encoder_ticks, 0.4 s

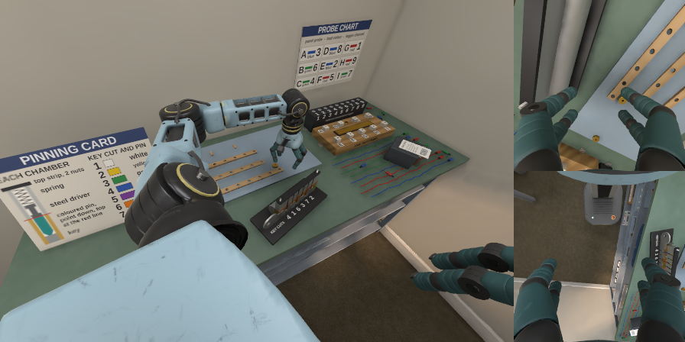R joints 128 29 -81 115 132 -98 2, 282 -43 406, 0 0 -100, 0 100 0, 112, tips 19 -66 131, 19 66 131, -19 66 131, -19 -66 131. L joints 42 77 -43 97 -100 90 136, 447 445 139, 2 1 -100, -51 86 -1, 59, tips 19 37 131, 19 -38 131, -19 -40 131, -19 36 131. Torso joints 768. Base. Head 59 47. Camera 94 70 618, 35 58 -73, 86 -51 0
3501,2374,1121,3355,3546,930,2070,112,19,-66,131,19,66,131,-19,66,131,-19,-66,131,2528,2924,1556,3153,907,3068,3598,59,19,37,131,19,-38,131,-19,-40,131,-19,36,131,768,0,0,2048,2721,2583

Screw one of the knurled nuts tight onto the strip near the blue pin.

3501,2375,1121,3355,3546,930,2070,112,19,-66,131,19,66,131,-19,66,131,-19,-66,131,2519,2896,1554,3000,864,3018,3703,38,19,26,131,19,-26,131,-19,-29,131,-19,26,131,768,0,0,2048,2721,2583
